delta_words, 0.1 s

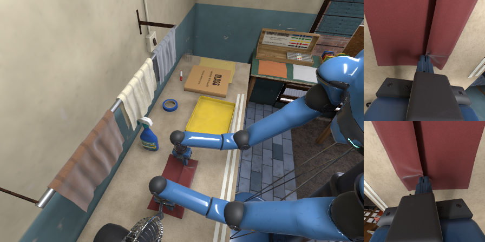R 10 979 551, 18 98 -5, -94 18 28, 2. L -63 979 308, 18 98 -6, 94 -19 -28, 2. Base. Camera 1845, -1 75 66, 100 1 0

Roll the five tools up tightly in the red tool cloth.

R right 0 tipaway 0 open 10 L right 0 open 6 B500500500
